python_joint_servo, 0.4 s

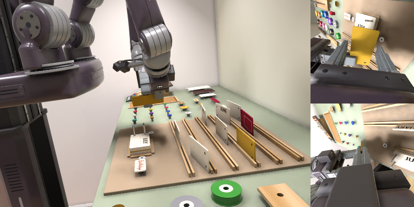R joints 15 6 61 99 65 49 -73, 331 -101 143, 2 71 -71, -1 -71 -71, 2. L joints -24 31 27 124 115 46 -93, 293 -77 134, -1 -71 -70, 2 70 -71, 70. Torso joints 748. Base. Camera 275 -832 292, 5 97 -23, 99 -9 -12
right.servo_j([0.255, 0.109, 1.070, 1.730, 1.140, 0.861, -1.281])
right.gripper.move(0.002)
left.servo_j([-0.426, 0.535, 0.472, 2.172, 2.010, 0.807, -1.627])
left.gripper.move(0.070)
torso.move(0.748)
base.move(0.000, 0.000, 0.000)

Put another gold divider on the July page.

right.servo_j([0.255, 0.111, 1.068, 1.729, 1.139, 0.862, -1.278])
right.gripper.move(0.014)
left.servo_j([-0.425, 0.535, 0.470, 2.172, 2.007, 0.805, -1.623])
left.gripper.move(0.051)
